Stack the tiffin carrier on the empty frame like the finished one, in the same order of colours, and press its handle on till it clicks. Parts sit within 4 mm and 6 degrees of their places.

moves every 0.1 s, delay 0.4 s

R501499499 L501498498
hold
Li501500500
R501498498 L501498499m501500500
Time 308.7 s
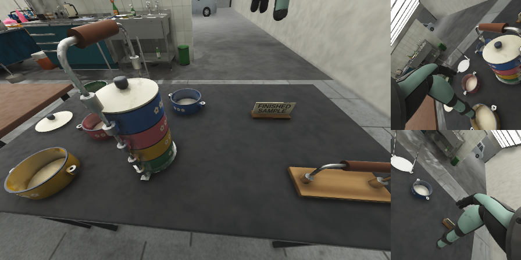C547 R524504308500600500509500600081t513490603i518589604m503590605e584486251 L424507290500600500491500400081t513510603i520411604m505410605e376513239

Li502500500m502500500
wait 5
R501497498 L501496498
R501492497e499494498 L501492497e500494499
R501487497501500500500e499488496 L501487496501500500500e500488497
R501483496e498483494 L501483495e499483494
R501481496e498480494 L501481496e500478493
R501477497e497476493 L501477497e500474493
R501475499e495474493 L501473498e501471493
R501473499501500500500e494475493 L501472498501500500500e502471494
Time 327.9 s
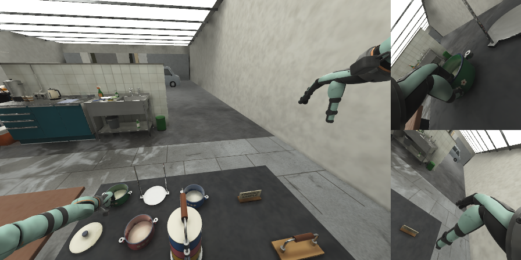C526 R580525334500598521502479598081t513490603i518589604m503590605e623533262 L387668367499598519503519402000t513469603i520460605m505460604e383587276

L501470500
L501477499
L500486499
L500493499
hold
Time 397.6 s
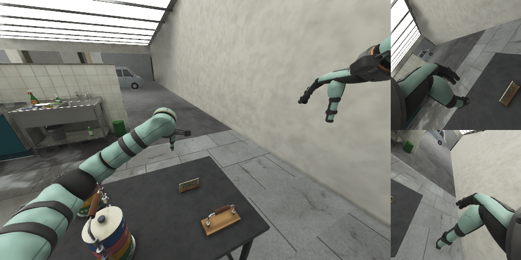C526 R580525334500598521502479598081t513490603i518589604m503590605e620532265 L474578377497599516514516402043t513488604i520433605m505433605e417570311

hold
hold
hold
hold
hold
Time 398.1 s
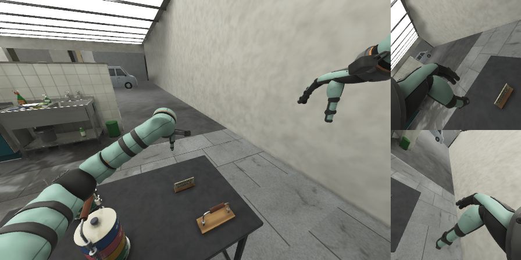C526 R580525334501598520501480598081t513490603i518589604m503590605e623532261 L474579377498599515514516402043t513488604i520433605m505433605e422570310

hold
hold
L509504496
L521511492500499500500
L532519490499497500500
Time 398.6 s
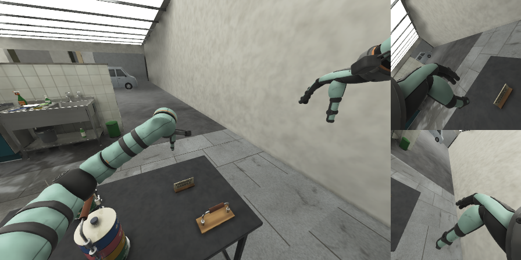C526 R580525334500598521502479598081t513490603i518589604m503590605e622533262 L474578377497599516514516402043t513488604i520433605m505433605e420570311

L539525489499497500500
L540530489499497499500
L538534489498496499500
L535536487498495499500
L532537485498495499500
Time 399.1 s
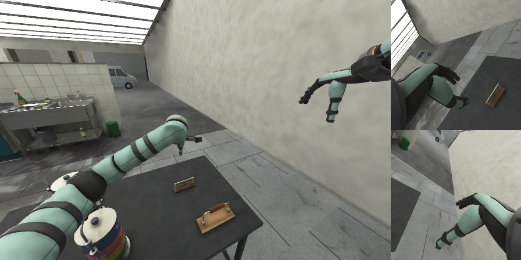C526 R580525334500598521502479598081t513490603i518589604m503590605e623532262 L485586374497599515516515402043t513488604i520433605m505433605e427573312

L530538483498495499500
L529539481498495499500
L527539479498494499500
L526538477497493499500e526515489
L524537476497493499500e525513489
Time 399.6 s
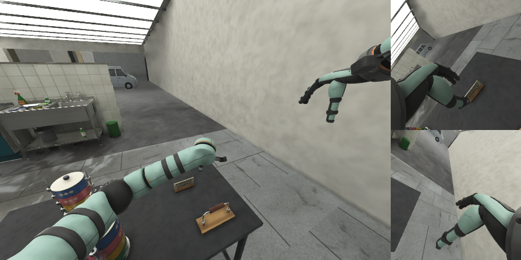C526 R580525334500598521502479598081t513490603i518589604m503590605e622532262 L504604368497599511524511404043t513488604i520433605m505433605e444581311

L521534476498494498500
L515528480498495498500
L510521486498496499500
L505512492
L501504496500499500500
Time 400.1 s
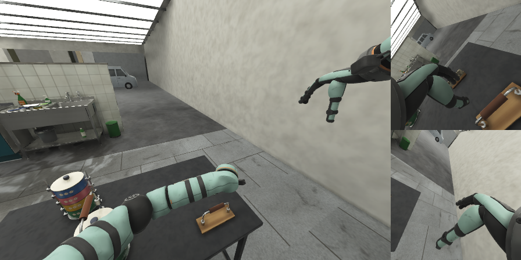C526 R580525334500598521502479598081t513490603i518589604m503590605e622532262 L520628356497600505537506407043t513488604i520433605m505433605e458591306

hold
hold
hold
hold
hold
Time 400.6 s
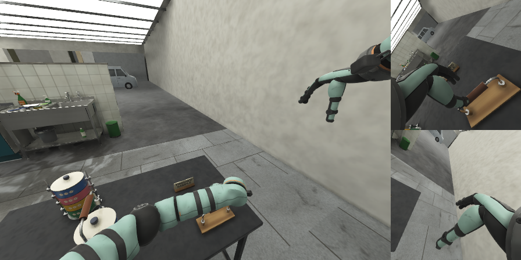C526 R580525334500598521502479598081t513490603i518589604m503590605e622532262 L525637350498600503542504409043t513488604i520433605m505433605e464595301

L498498499
L497498499
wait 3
L500508499
L501519499
L502524499500500499500
L501524499
